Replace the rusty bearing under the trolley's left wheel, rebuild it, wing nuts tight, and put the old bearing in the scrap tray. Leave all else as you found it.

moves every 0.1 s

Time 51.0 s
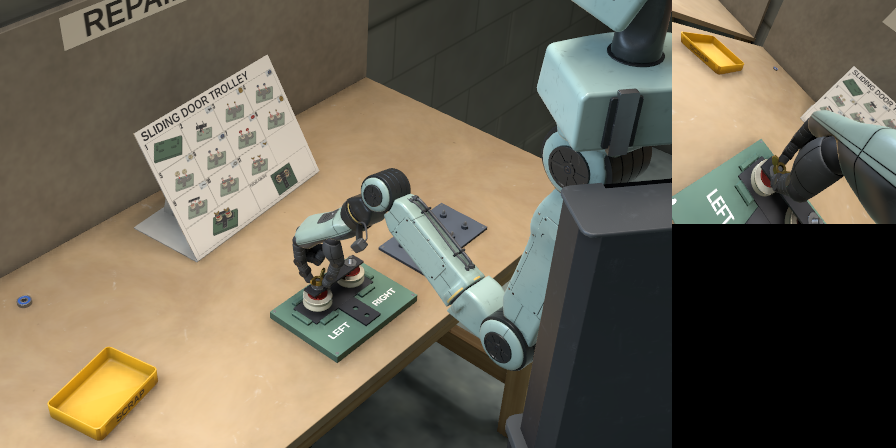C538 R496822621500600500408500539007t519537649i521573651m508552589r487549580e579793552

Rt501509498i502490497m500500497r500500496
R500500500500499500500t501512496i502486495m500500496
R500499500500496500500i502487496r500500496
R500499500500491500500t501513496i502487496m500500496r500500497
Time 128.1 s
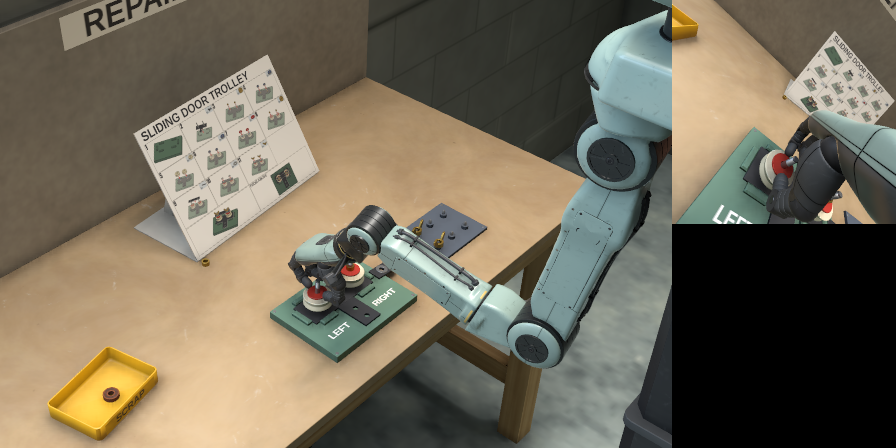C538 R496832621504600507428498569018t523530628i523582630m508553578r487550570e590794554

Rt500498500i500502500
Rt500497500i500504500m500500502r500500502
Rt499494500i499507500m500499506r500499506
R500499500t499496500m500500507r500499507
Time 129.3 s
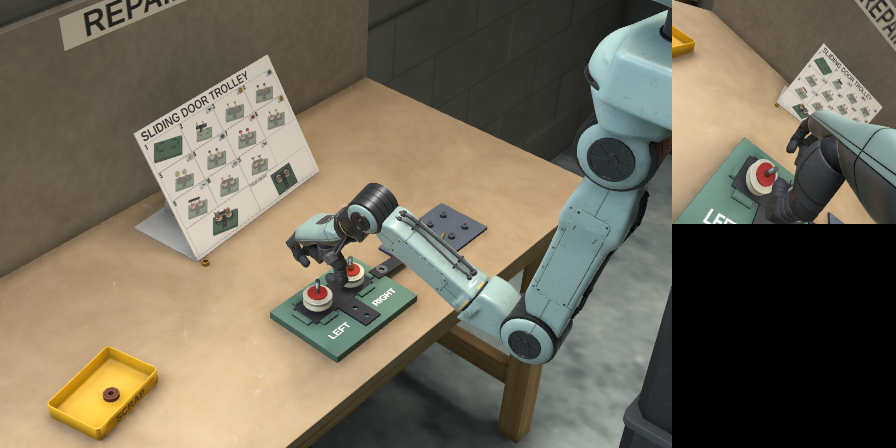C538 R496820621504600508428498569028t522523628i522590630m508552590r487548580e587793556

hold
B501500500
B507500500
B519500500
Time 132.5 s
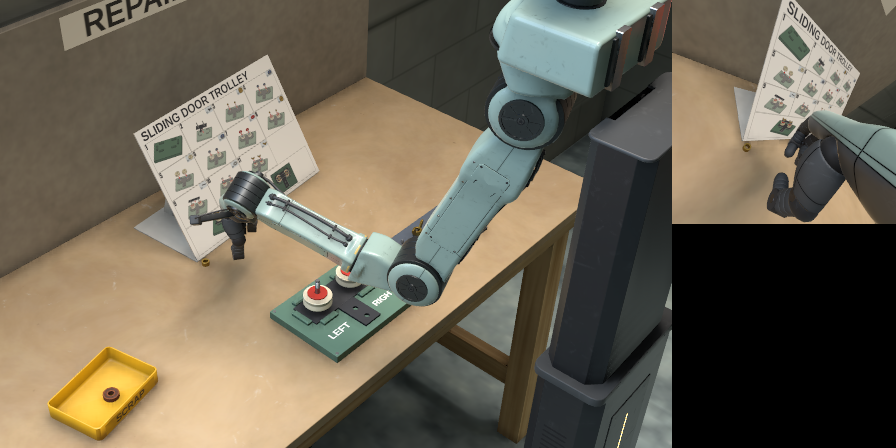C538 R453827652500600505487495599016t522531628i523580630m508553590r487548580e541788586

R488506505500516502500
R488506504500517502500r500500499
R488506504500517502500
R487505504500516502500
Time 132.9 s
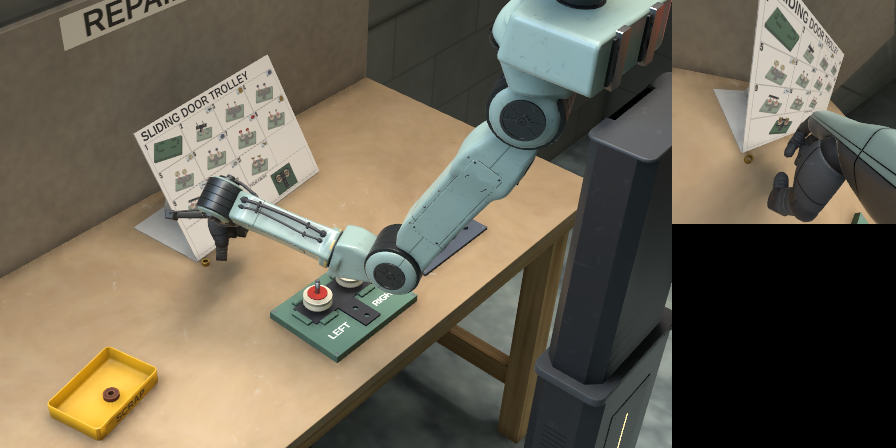C538 R449829654498600506510495599015t522532629i523580631m508553590r487548580e531784589

R487506504500516502500m500500499
R488506504500517502500
R487508505500517502500
R487510505500515502500
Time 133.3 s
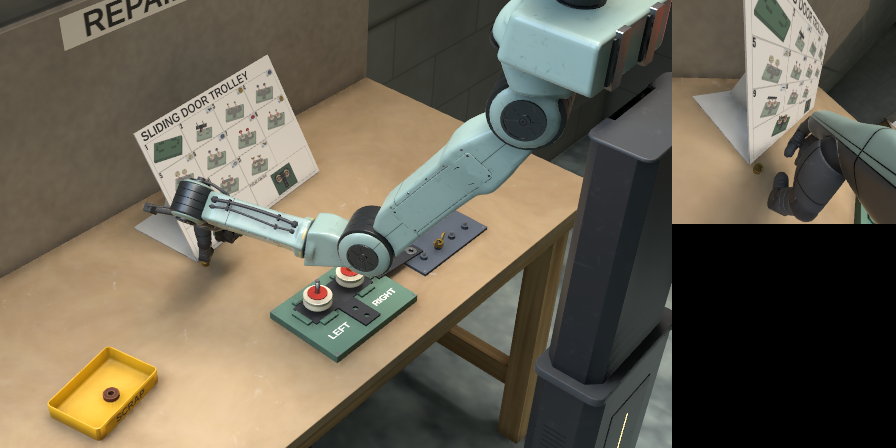C538 R442833656496600506538495593015t522532629i523580631m508553589r487548579e519776592

R488514506500512502500
R489517506500508501500
R492515505500504501500
R495511503
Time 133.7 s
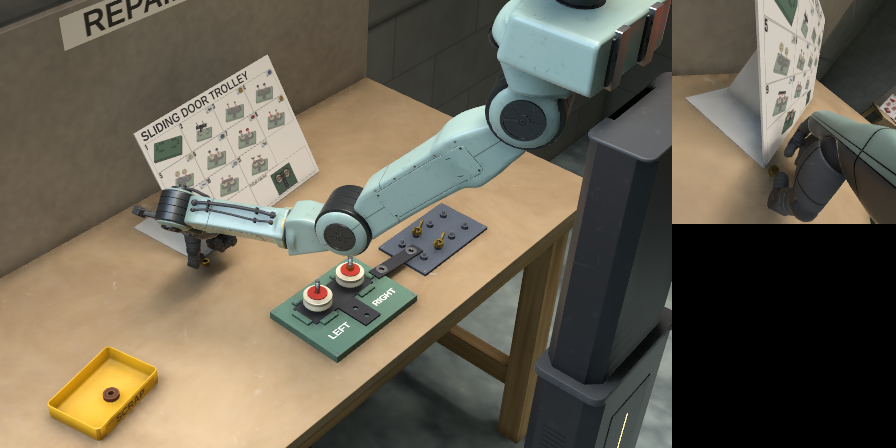C538 R438840659496600507547496588015t522532629i523580631m508553589r487548579e509768596

R499506502
hold
R500500500
hold
hold
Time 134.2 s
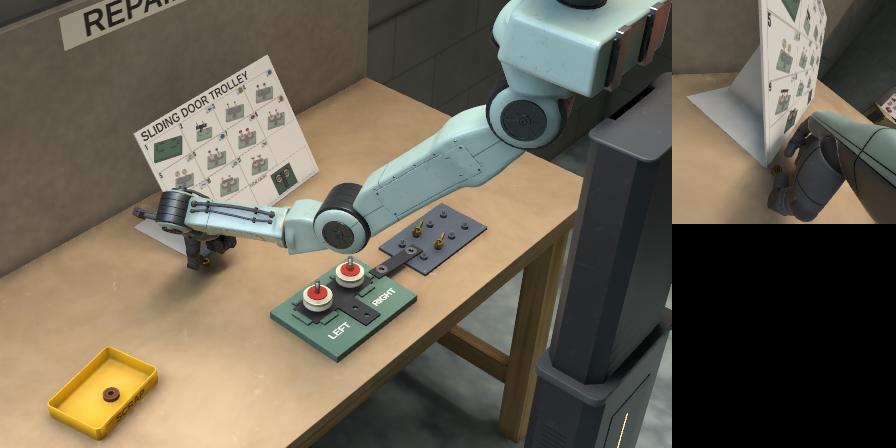C538 R438841659495600507547496588015t522532629i523580631m508553589r487548579e508767597

R500503500499500500500
R500507500
R500508500
R500508500
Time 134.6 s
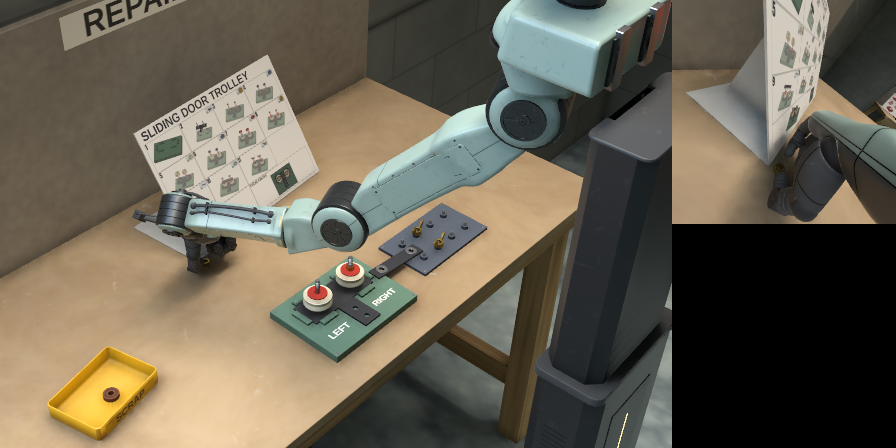C538 R438843659495600506547497588015t522532629i523580631m508553589r487548579e508766597

R499507500
R500506500
hold
hold
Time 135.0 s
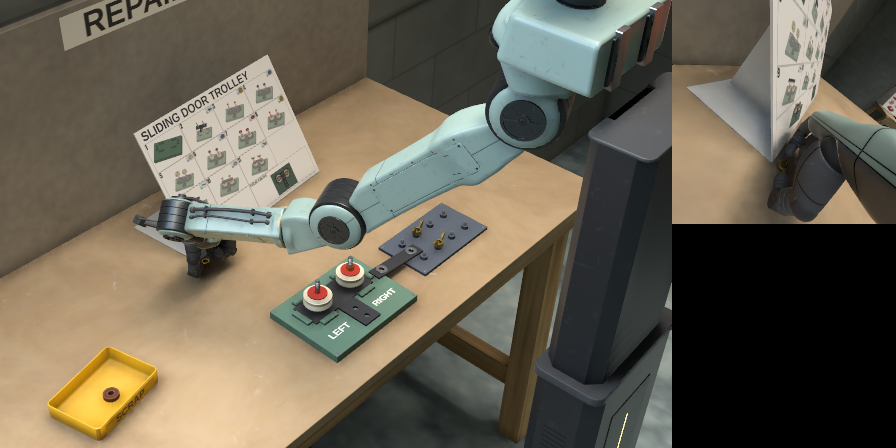C538 R438846659495600506547497588015t522532629i523580631m508553589r487548579e507765597

hold
R500500500t500504500i500496500
Rt500505500i501495500
Ri501495500
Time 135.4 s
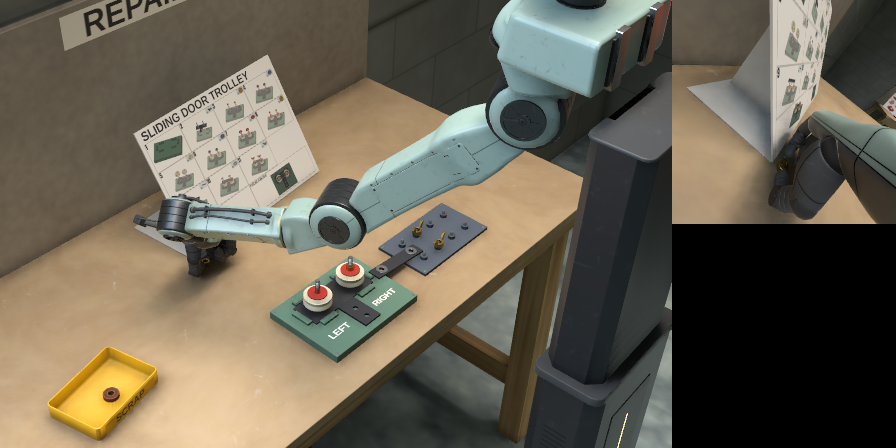C538 R438846659495600506547497588010t522536629i524577631m508552589r487548579e507765597

Ri501495500
Rt500501500i500495500
Rt500502500i500495500
Rt500503500i500495500
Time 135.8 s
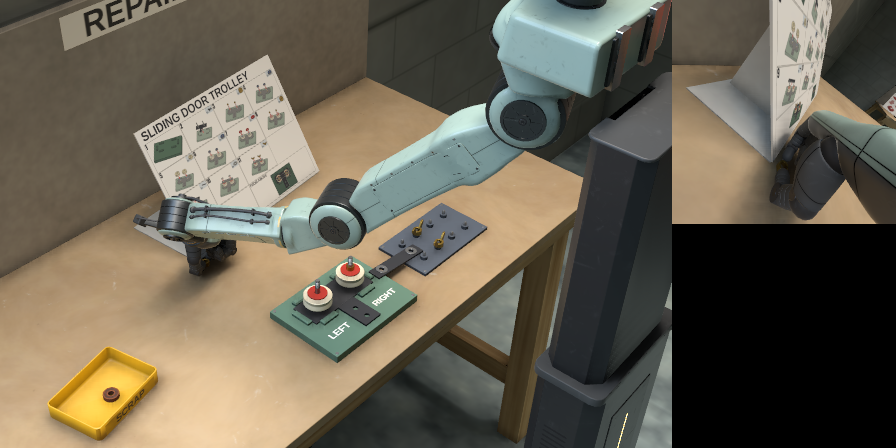C538 R438846659495600506547497588004t522538629i524571631m508552589r487548579e507765597

Rt500503500i501495500
Rt500499499i500499499
Rt500501498i500498498m500500498r500500498
R500501500i500498498m500500496r500500496
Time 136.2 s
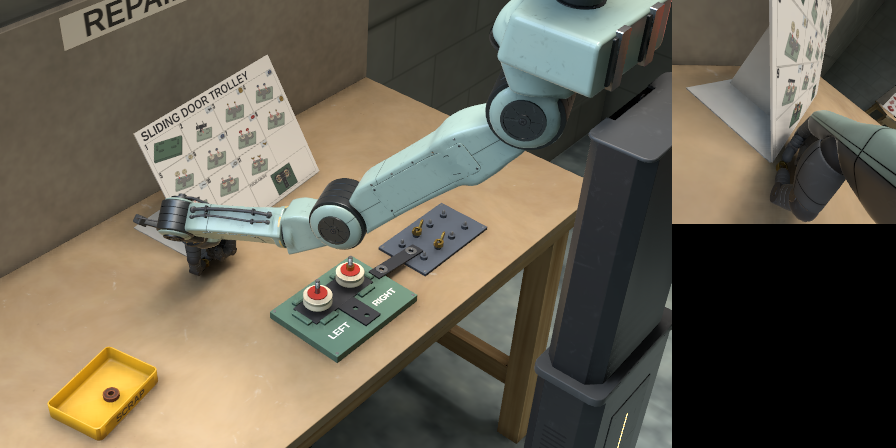C538 R438846659495600506547497588004t522538628i524569630m508553588r487548578e507765597

Rt500504499i500497499
Rm500500496r500500496
Rm500500496r500500497
Rm500500496r500501497
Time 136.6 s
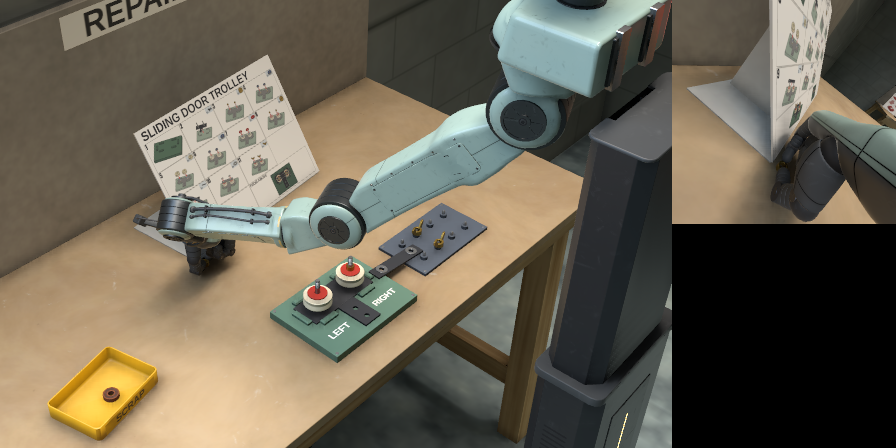C538 R437846659495600506547497588003t522539628i524569631m508553583r487548574e507765597

R501497500m500500497r500501498
R501492499
R503487499500498499500i501496499r500501499
R506484498500494500500
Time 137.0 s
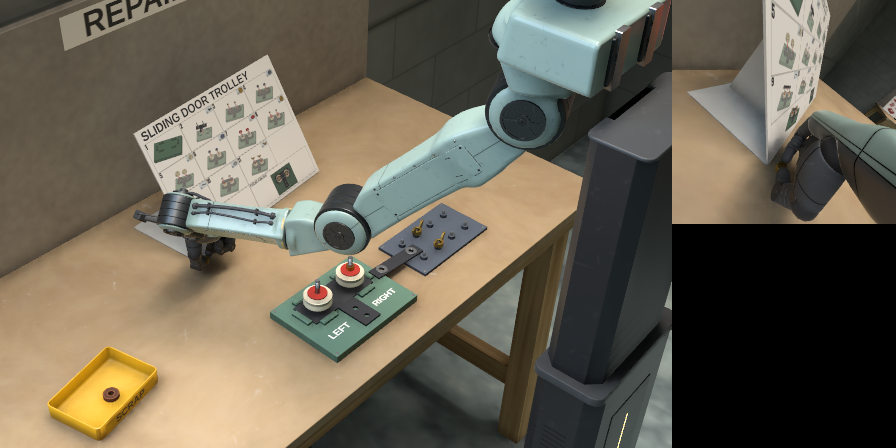C538 R438841659496600506545497589002t522539629i525568631m508553581r487550572e509767597

R509484496500491500500
R512486496500487500500
R513489496500483500500
R515491495500482500500
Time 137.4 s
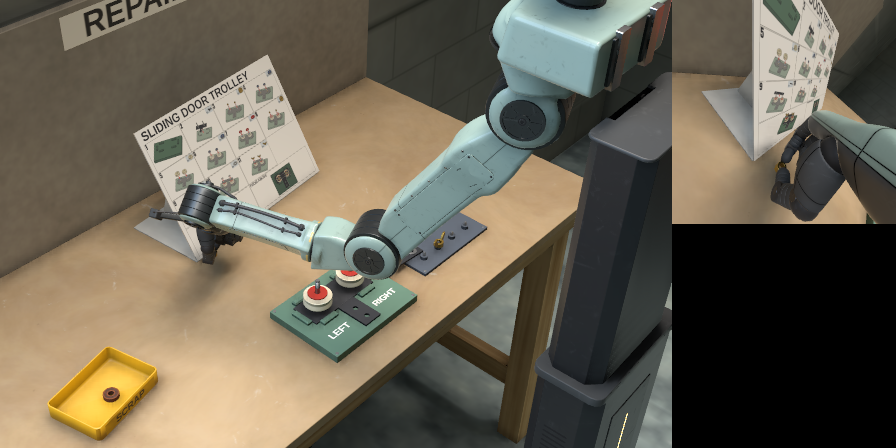C538 R443836656494600505525497597002t522539629i525568631m508553581r487550571e522778592

R514490495500481500500
R514491496500481500500
R514491496500482500500
R514491495500482500500
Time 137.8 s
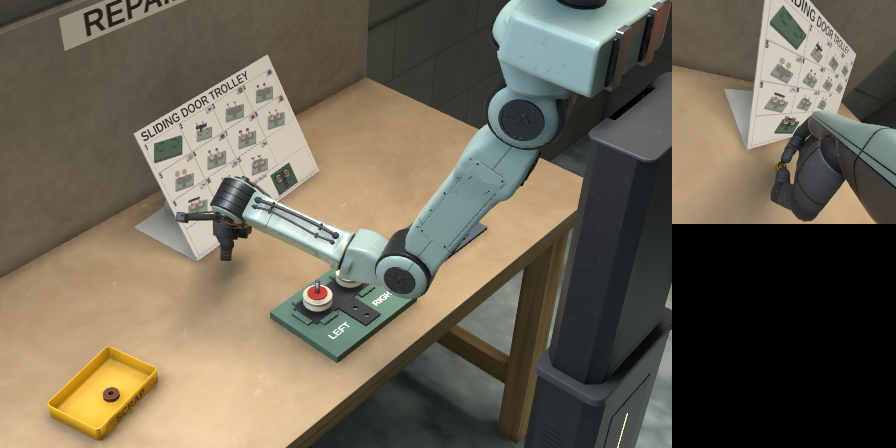C538 R449832655493600503500497600002t522539629i525568631m508553581r487550571e536786589

R514490495500482500500
R514491496500482500500
R514491496500482501500
R514491496500482501500
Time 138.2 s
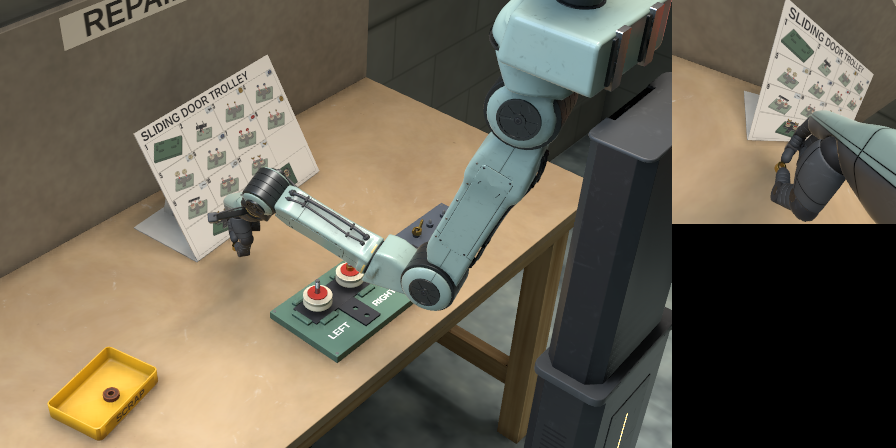C538 R455828652493600501472497596002t522539629i525568631m508553581r487550571e547790586

R513490495500482500500t501504499
R513490495499482500500
R513491496499482500500
R514491496500482500500
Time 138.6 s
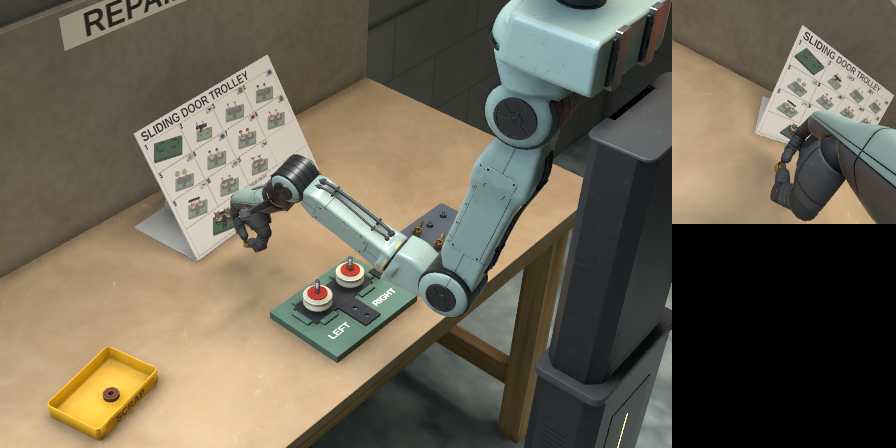C538 R461823650493600499444497583002t522539629i525568631m508553581r487550571e555792584

R513490496500482500500
R512492496499485500500
R509494497499488500500
R505497499
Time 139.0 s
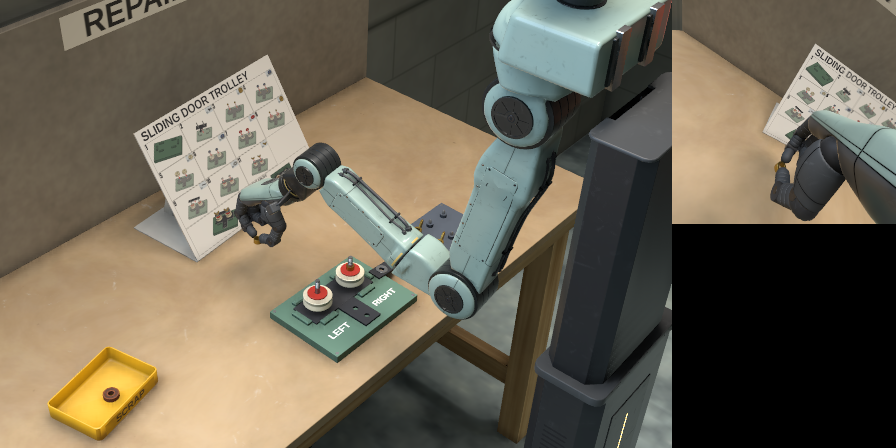C538 R466820648493600497428497569002t523539629i525568631m508553581r487550571e559793583

R501499500500498500500
R500500500
hold
hold
B493500500
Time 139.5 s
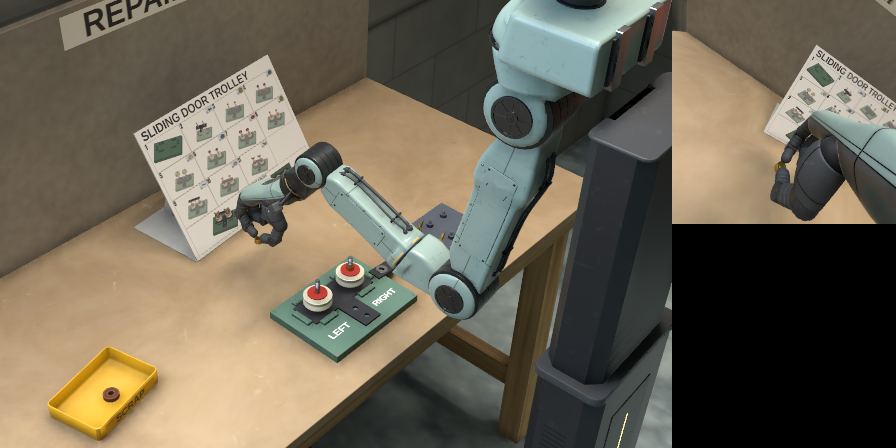C538 R466820648493600497427497569002t523539629i525568631m508553581r487550571e560793583

B480500500
B467500500
B457500500
B450500500
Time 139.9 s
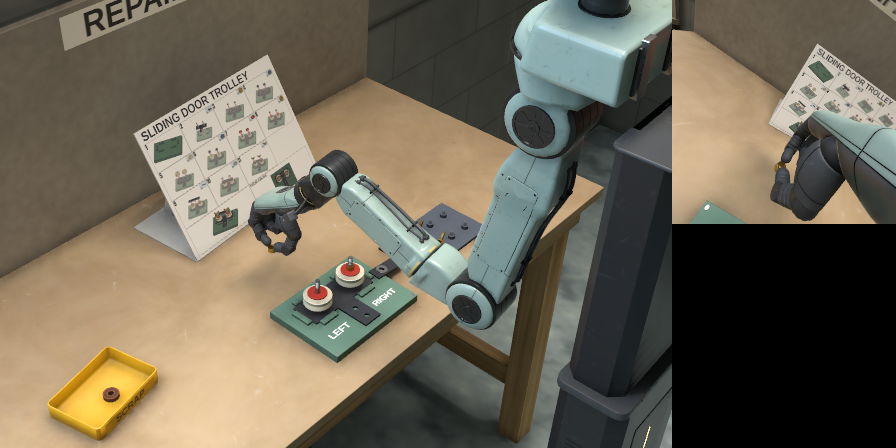C538 R476820640493600497427497569002t523539629i525568631m508553581r487550571e569793575

B449500500
B451500500
B458500500
B468500500
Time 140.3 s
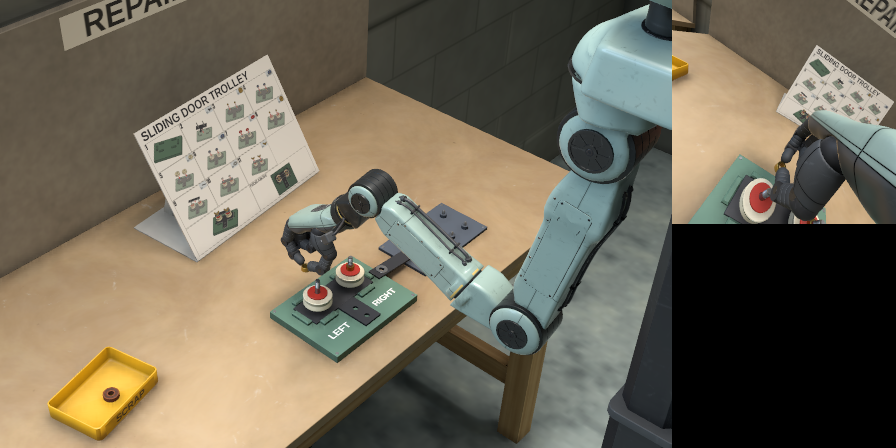C538 R490819627493600497428497569002t523539629i525568631m508553581r487550571e585793561

B481500500
hold
hold
hold
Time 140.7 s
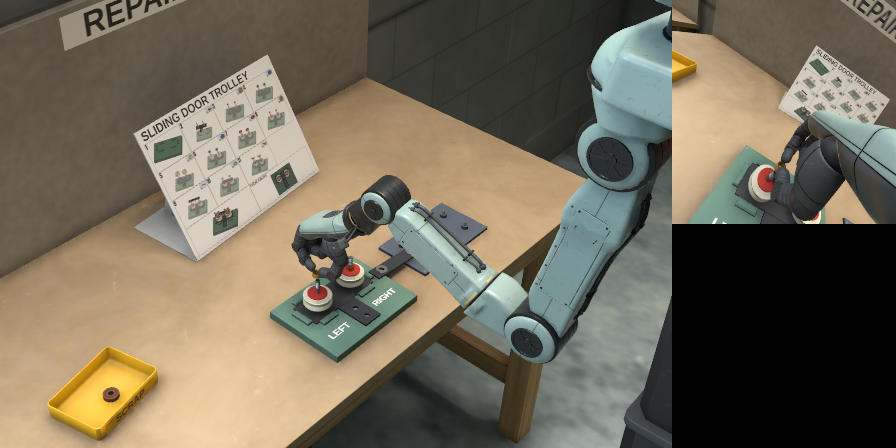C538 R495820622493600497428496569002t523539629i525568631m508553581r487550571e589793557

hold
hold
hold
hold
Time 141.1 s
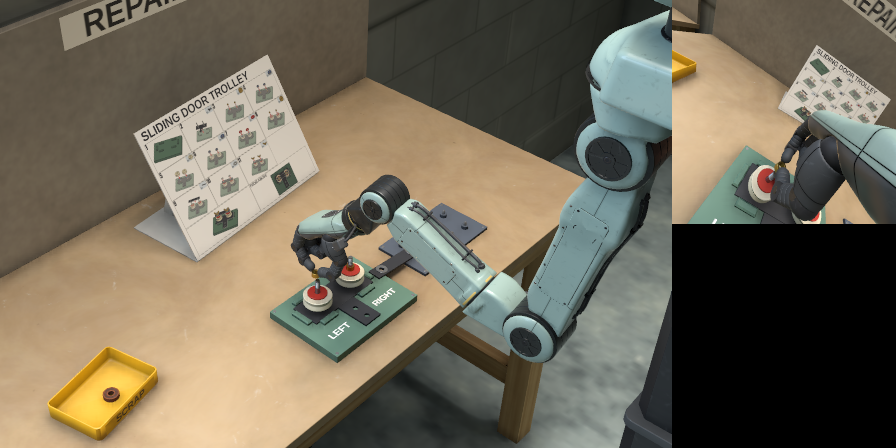C538 R495819622493600497428497569002t523539629i525568631m508553581r487550571e588793557

hold
R500502500
R502503499
R503503499
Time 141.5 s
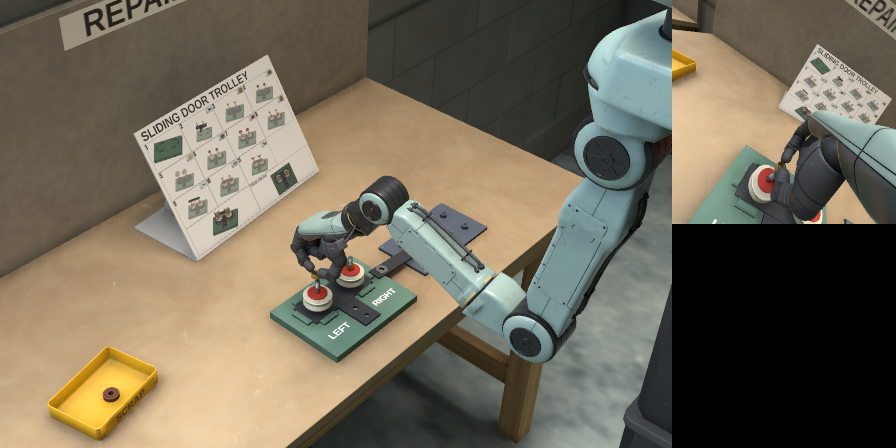C538 R495820622493600497427497569002t523539629i525568631m508553581r487550571e589793557

R503503499
hold
R500501500
hold
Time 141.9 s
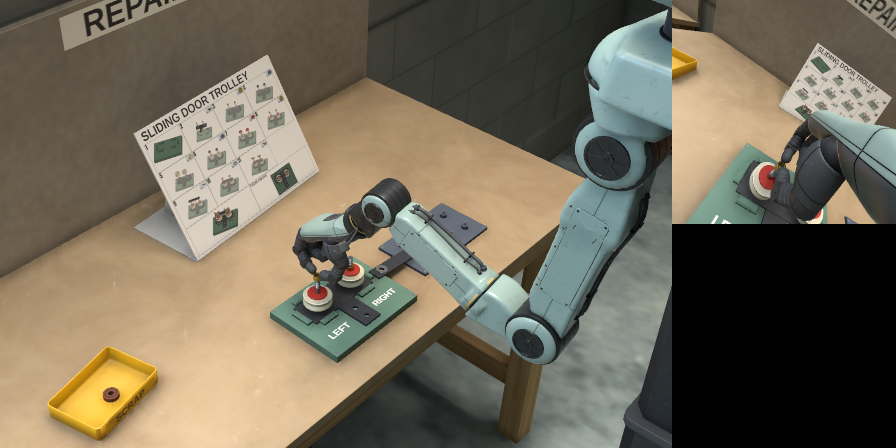C538 R496821622493600497427497569002t523539629i525568631m508553581r487550571e590793557

hold
R500501500
R500503500
R501504499
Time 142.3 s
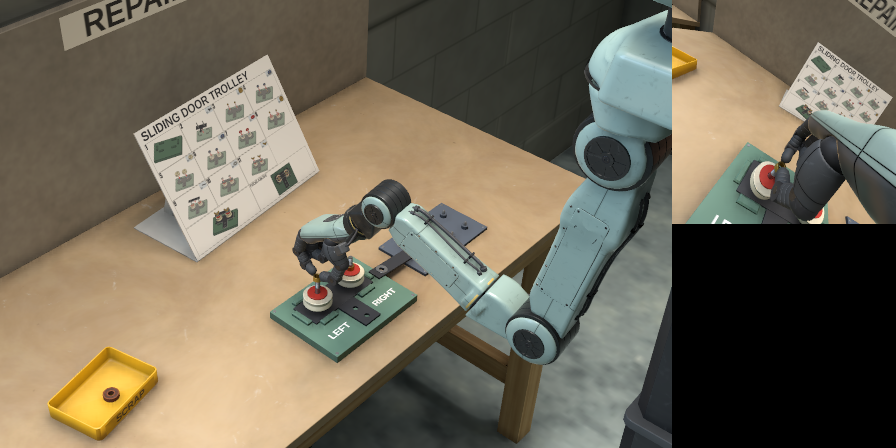C538 R496822622493600497427497569002t523539629i525568631m508553581r487550571e590794556

R501504499
R500504500
R500505500
R500506500
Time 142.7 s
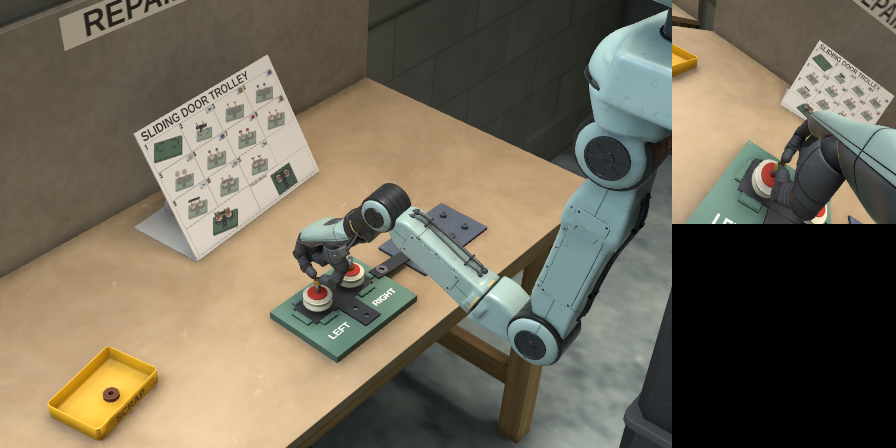C538 R496824622493600497427497569002t523539629i525568631m508553581r487550571e590794556

R500508500
R500509500
R500509500
R500509500
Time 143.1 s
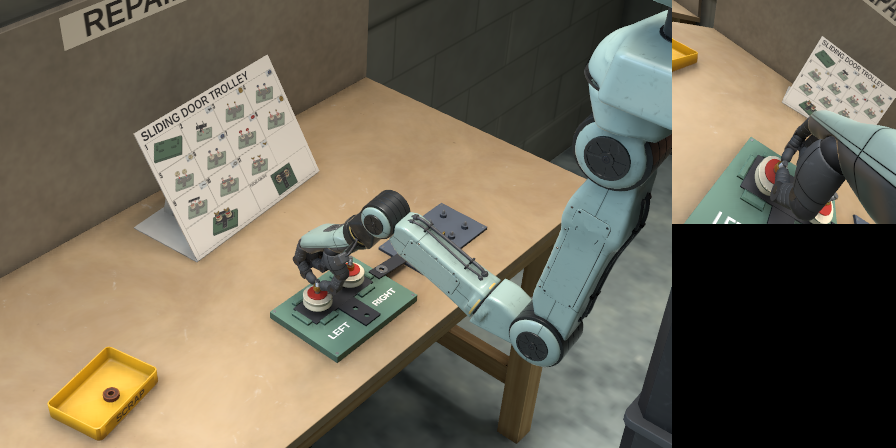C538 R496828622493600497427497569002t523539629i525568631m508553581r487550571e591794555

R500507500
R500504500
hold
hold
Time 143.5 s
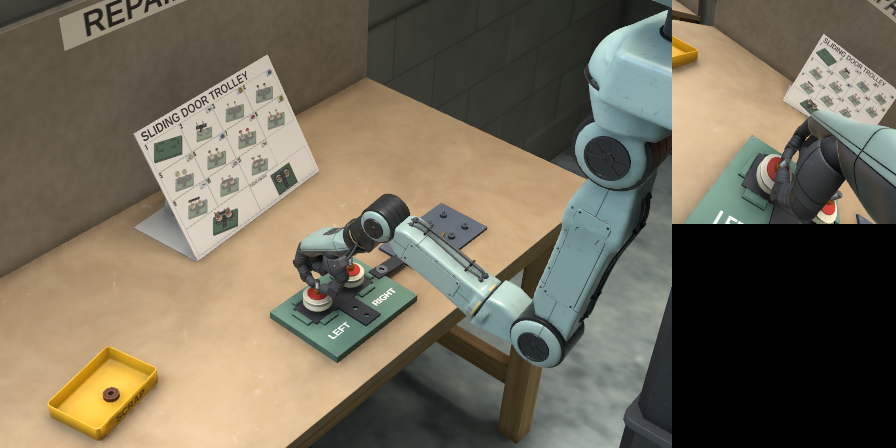C538 R496830622493600497427497569002t523539629i525568631m508553581r487550571e592794555

hold
Rt501502499i500498499
R500499500t500500499i500499500
Rt500499500i500501500
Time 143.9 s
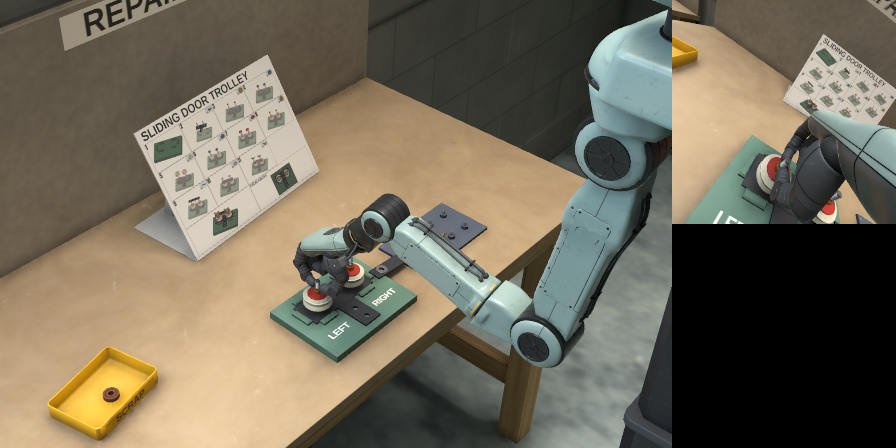C538 R496829622493600497428497569002t523539629i525568631m508553581r487550571e592794555

hold
Rt500498501i500502500
Rt500496500i499506500m500500504r500499503
Rt500493501i499509499m500500506r500499506
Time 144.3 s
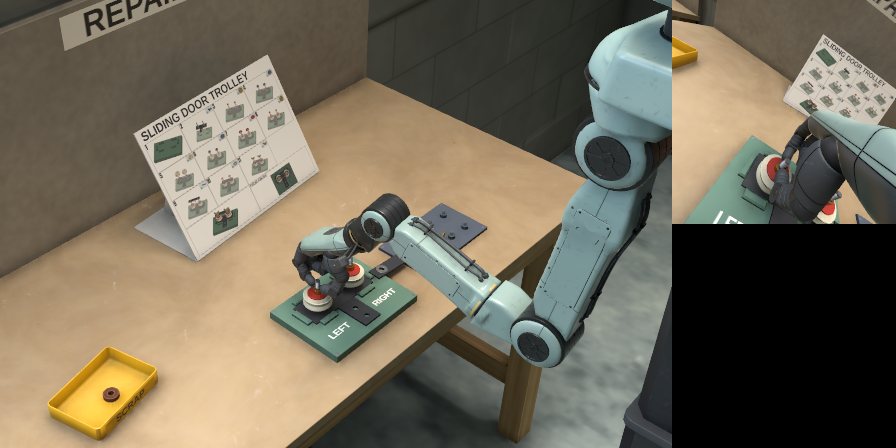C538 R496829622493600497427497569007t523536629i524572631m508552583r487549573e592794555

R500499500t500493500i499510499m500500507r500499506
R500494500t500496499r500499505
R500488500t499500499i499503500m500500503
R500478500
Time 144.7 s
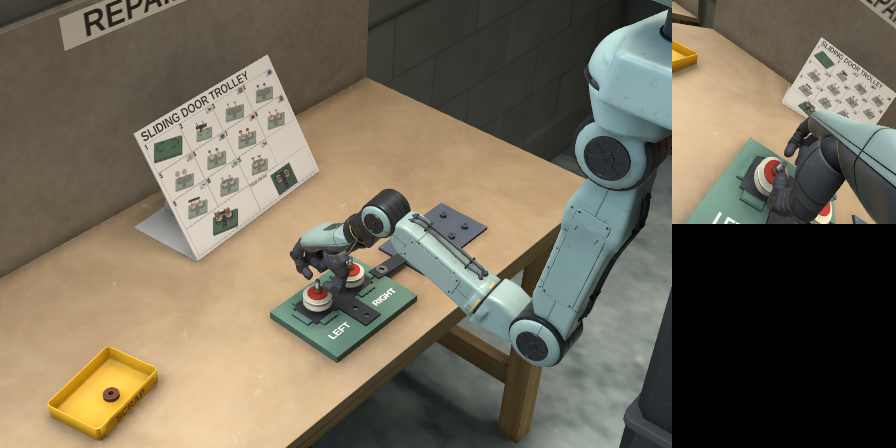C538 R496827622493600497428497569016t522531629i523580630m508552588r487548579e591794555

R500472500t500501500
R500475500
R500484500
R500492500
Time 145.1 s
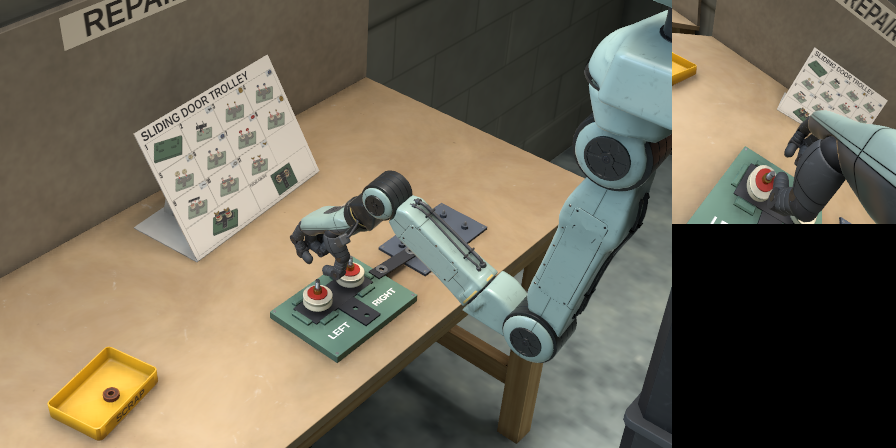C538 R496817622493600497428496569015t522532629i523580630m508552589r487548579e589793557

hold
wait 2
Rt500500501i500502502m500500501
Rt500493509i500511512m499501514
Rt501480518i502527519m498514538
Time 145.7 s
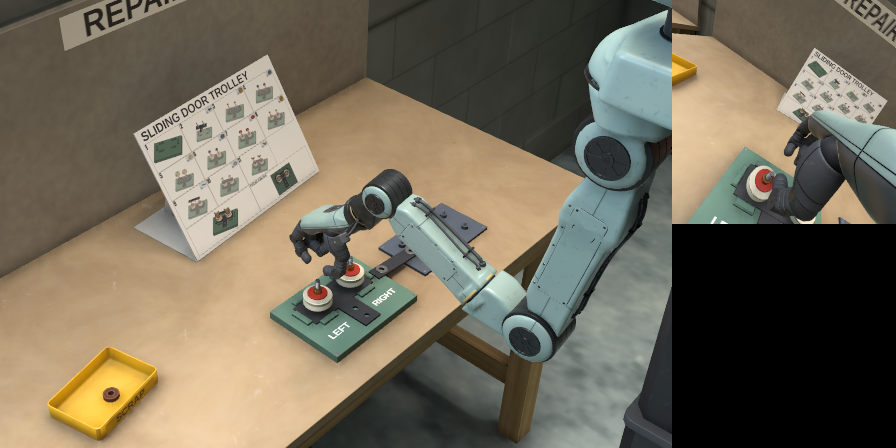C538 R496816622493600497427497569023t522528634i523588639m508552598r487548579e588793558

Rt502464518i503537515m499549555
Rt498465510i506531506m501563545
Rt497476501i507516500m502551520
Rt496490498i505505499m502531502
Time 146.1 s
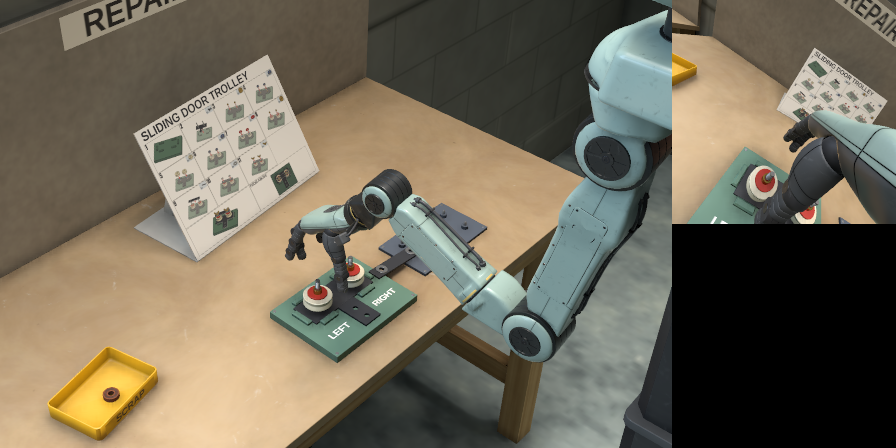C538 R496816622493600497427497569111t521490648i530625649m508615650r487548579e588793558

Rt498496499i502501500m501514499
Rm500508500
hold
hold
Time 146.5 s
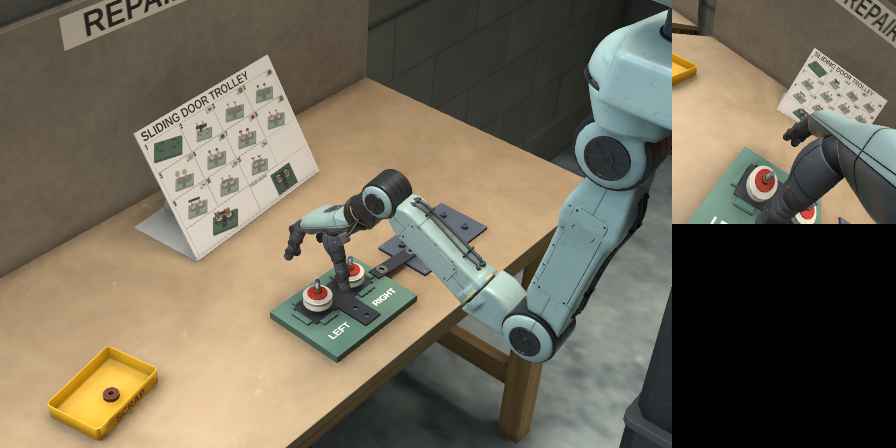C538 R496816622493600497427497569115t519487648i531625649m508626650r487548579e588793558

R505500504t500507501i500495501m500496500
R510500509t500511501i500491501m500492500
R518500516t500511501i500489500m500490500
R524500521t500510500i500490500m500489500
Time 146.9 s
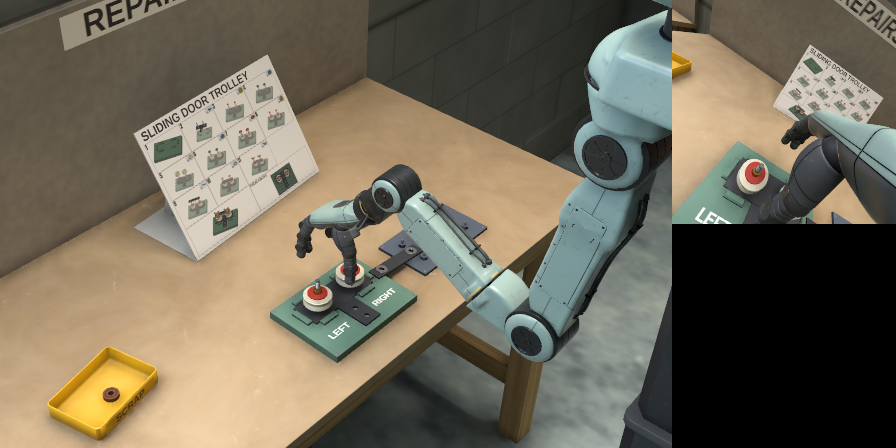C538 R502816627493600497427497569097t520499649i530614650m508617650r487548579e590793558

R528500524t500510500i500490500m500489500
R529500525t500511500i500490500m500489500
R529500526t500511500i500489500m500489500
R529501525500501500500t500504500i500497500m500495500
